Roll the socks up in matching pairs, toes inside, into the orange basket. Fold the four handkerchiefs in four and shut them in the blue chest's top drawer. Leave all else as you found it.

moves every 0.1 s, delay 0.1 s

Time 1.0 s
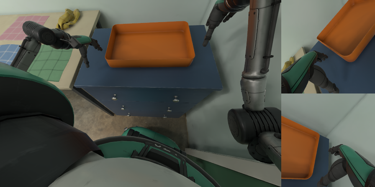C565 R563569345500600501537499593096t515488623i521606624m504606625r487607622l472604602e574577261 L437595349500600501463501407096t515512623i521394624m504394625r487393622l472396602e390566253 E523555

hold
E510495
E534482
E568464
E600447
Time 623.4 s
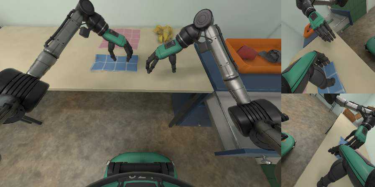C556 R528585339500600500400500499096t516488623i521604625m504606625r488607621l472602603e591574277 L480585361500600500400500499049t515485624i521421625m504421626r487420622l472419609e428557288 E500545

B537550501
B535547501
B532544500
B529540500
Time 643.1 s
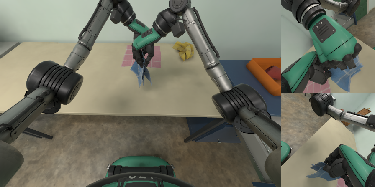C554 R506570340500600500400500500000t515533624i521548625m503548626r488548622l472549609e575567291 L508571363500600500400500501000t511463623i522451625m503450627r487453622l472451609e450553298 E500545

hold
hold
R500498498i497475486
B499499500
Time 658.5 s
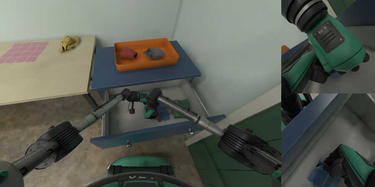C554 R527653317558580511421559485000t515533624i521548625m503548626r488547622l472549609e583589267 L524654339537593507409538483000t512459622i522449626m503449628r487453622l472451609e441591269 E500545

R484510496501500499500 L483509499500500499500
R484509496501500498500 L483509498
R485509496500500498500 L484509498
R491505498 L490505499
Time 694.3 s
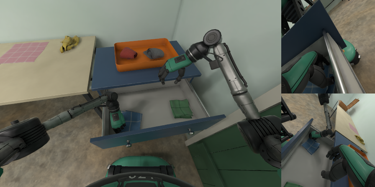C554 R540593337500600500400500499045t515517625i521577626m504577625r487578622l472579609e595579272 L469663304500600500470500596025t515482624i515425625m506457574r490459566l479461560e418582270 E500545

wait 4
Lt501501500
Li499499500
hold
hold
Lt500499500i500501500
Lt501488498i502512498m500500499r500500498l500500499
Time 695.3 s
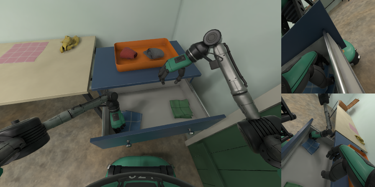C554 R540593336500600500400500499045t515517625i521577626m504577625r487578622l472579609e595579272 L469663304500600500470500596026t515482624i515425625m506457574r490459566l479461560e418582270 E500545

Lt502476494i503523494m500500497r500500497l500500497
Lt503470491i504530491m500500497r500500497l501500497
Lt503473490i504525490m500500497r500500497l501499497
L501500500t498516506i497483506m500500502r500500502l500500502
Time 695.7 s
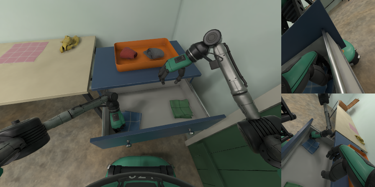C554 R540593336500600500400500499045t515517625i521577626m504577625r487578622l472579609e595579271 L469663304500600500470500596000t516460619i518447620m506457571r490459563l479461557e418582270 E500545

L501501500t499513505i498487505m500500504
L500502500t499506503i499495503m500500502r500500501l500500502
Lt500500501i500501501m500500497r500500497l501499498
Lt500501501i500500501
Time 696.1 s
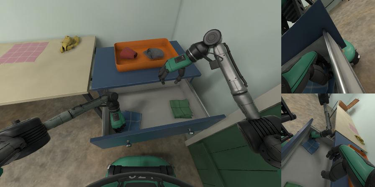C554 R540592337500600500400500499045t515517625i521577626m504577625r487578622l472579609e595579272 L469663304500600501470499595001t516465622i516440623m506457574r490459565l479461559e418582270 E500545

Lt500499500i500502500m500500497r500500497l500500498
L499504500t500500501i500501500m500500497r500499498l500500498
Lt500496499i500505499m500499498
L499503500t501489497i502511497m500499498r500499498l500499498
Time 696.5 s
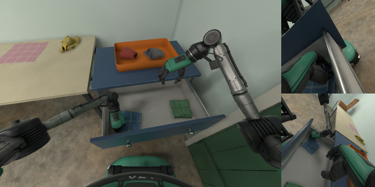C554 R540593337500600500400500499045t515517625i521577626m504577625r487578622l472579609e595579272 L469663304500600500470500595001t516465623i516441624m506457569r490459561l479460556e418582270 E500545

Lt501488496i502511496m500500497r500499497l500499498
Lt501493498i501506498m500500497l500499498
Lt500503501i499497501m500500497r499499497l500499498
Lt499510503i498491503m500499505r500501505l500501504
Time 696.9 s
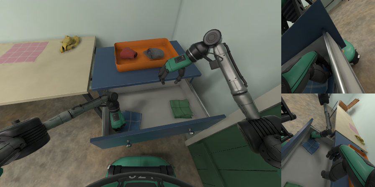C554 R540593336500600500400500499045t515517625i521577626m504577625r487578622l472579609e595579271 L469663304500600501470499595000t516459622i517448622m506456566r490458558l478459553e418582270 E500545

L500500500t499512504m500501508
Lt499512504i498491503m500500505r500501505
Lt499510502i499492502m500500502l500500502
Lt499509501m500500502r500500502l500500502
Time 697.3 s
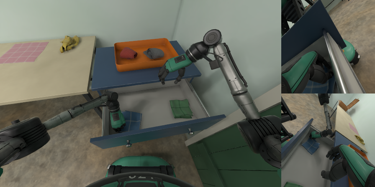C554 R540592336500600500400500499045t515517625i521577626m504577625r487578622l472579609e595579272 L469663304500600501470499596002t515466624i516441625m507457571r490459563l478460557e418582270 E500545

Lm500500502r500500502
Lt500505501i499496501m500500502r500500502
hold
Lt500503501r500501501l501501501
Lt501502500
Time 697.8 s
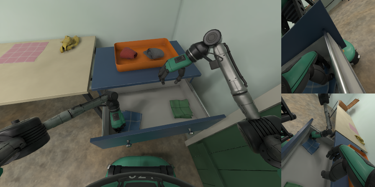C554 R540593336500600500400500499045t515517625i521577626m504577625r487578622l472579609e595579272 L469662304500600501470499596008t514471625i515438626m507456574r490459565l478460559e418582270 E500545

L499502500t501500500i500498500
L499499500
L499495499t501499500
L500491499t501495499i501505499
L500489500t501489497i502511497m500500498r500499498l500499498
L500489501t500497500i500502500m499500500r500499500l500499500
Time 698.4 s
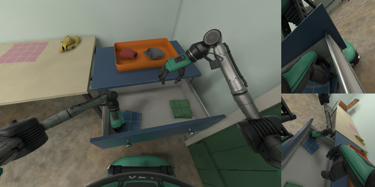C554 R540592336500600500400500499045t515517625i521577626m504577625r487578622l472579609e595579271 L469660304500600501470499596005t516468624i516440625m507456574r490460566l479461560e417581270 E500545

L501489501t500497499i500501499
L505483503500497500500t499503501i499495501m500500501r500500501l500500501
L509476506500493500500i499497501
L511472507500492500500
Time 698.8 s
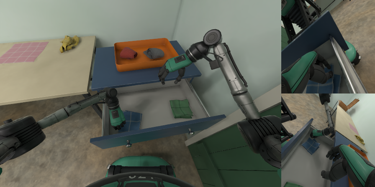C554 R540592336500600500400500499045t515517625i521577626m504577625r487578622l472579609e595579271 L470654305500600501468499595001t515465624i516441625m506456574r490459566l479460560e416580270 E500545

L511472507500492500500
L511472508499492500500t500501500
L511473508499492500500
L512473508500492500500
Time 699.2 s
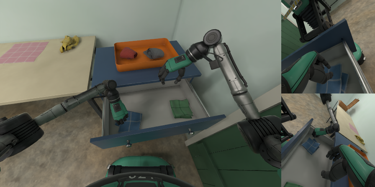C554 R540592336500600500400500499045t515517625i521577626m504577625r487578622l472579609e595579271 L475642308499600500456500590004t515467624i515439626m506456574r490459566l479461560e415578271 E500545

L511474507500492500500
L507483504
hold
hold
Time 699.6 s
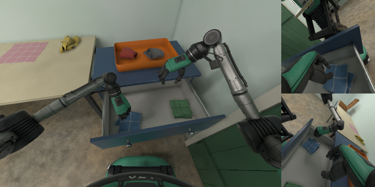C554 R540593336500600500400500499045t515517625i521577626m504577625r487578622l472579609e595579271 L478633311499600500449500586004t515467624i515439626m506456574r490459566l479461560e415577273 E500545

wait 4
L499500500
hold
hold
hold
L491511502502501500500
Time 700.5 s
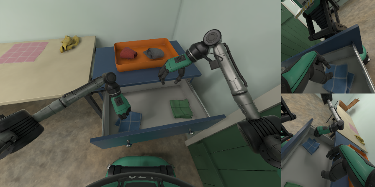C554 R540593336500600500400500499045t515517625i521577626m504577625r487578622l472579609e595579271 L478633311500600500449500586004t515467624i515439626m506456574r490459566l479461560e415577273 E500545

L482521504503502501500
L478526504504503502500
L478526505505504502500
L478527504504504502500
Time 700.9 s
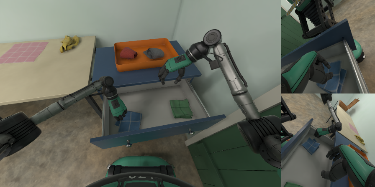C554 R540593336500600500400500499045t515517625i521577626m504577625r487578622l472579609e595579271 L471642312498600505452495587004t515467624i515439626m506456574r490459566l479461560e413577271 E500545

L480526504504504502500
L488522503
L496518501
L500516499
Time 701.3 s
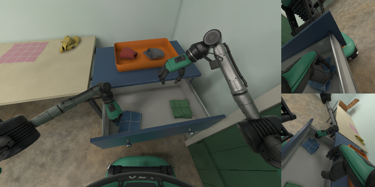C554 R540593336500600500400500499045t515517625i521577626m504577625r487578622l472579609e595579271 L464652314496600509456490589004t515467624i515439626m506456574r490459566l479461560e413578270 E500545

L500517499
L500517500
L500515500
L500509500
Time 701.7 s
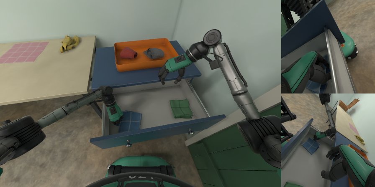C554 R540593336500600500400500499045t515517625i521577626m504577625r487578622l472579609e595579271 L464659314496600509456490589004t515467624i515439626m506456574r490459566l479461560e415580270 E500545

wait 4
L500500500
hold
L500501500
L500501500
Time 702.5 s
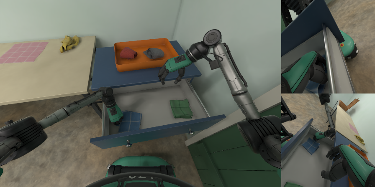C554 R540593336500600500400500499045t515517625i521577626m504577625r487578622l472579609e595579271 L464661314496600509456490589004t515467624i515439626m506456574r490459566l479461560e416581270 E500545

L500501500
L500501500
L500501500
L500501500
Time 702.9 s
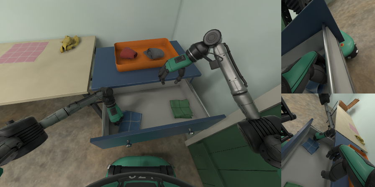C554 R540593336500600500400500499045t515517625i521577626m504577625r487578622l472579609e595579271 L464662314496600509456490589004t515467624i515439626m506456574r490459566l479461560e417581270 E500545

L500501500
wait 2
L500501498
L500501495
L501501493
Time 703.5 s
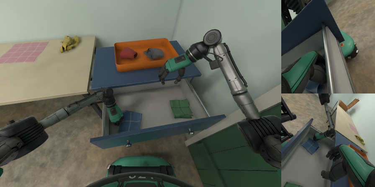C554 R540593336500600500400500499045t515517625i521577626m504577625r487578622l472579609e595579272 L464662314496600509456490589004t515467624i516440625m506456574r490459566l479461560e417581270 E500545

L501501492
L501501492i500498500
L501502492i500497500
L501502492
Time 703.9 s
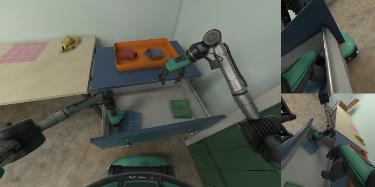C554 R540593336500600500400500499045t515517625i521577626m504577625r487578622l472579609e595579271 L465662312496599509456490589003t515467624i516441625m506456574r490459566l479461560e415581268 E500545

L501501492i499496501
L501501492
L502502492i499495502
L502502491
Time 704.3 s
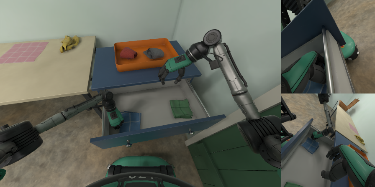C554 R540593336500600500400500499045t515517625i521577626m504577625r487578622l472579609e595579271 L465662308496599509456490589003t515467624i516441625m506456574r490459566l479461560e414582266 E500545

L501502491
L500502491i499494502
L501502491
L501502493i499493501
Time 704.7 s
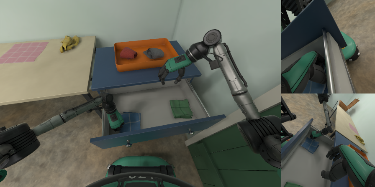C554 R540593336500600500400500499045t515517625i521577626m504577625r487578622l472579609e595579272 L466662305496599509456490589003t515467624i516441625m506456574r490459566l479461560e412582265 E500545

Li499493501
hold
hold
L500496499i499493502
L500490499
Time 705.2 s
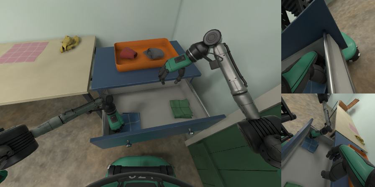C554 R540593336500600500400500499045t515517625i521577626m504577625r487578622l472579609e595579272 L466662304496599509456490589003t515467624i516440625m506456574r490459566l479461560e412582264 E500545

L500486500i500498500
L501484500i500504499
L506479503499499500500
L511473507498498499500i500503499
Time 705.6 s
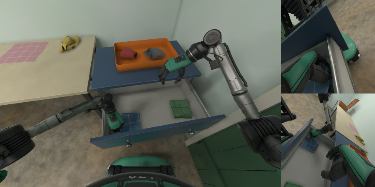C554 R540592336500600500400500499045t515517625i521577626m504577625r487578622l472579609e595579271 L466658303496599509456490589006t515467624i515435626m506456574r490459566l479461560e410581264 E500545

L514470509497497498500
L514469509496497499500
L515469509496497499500
L515469509497498499500
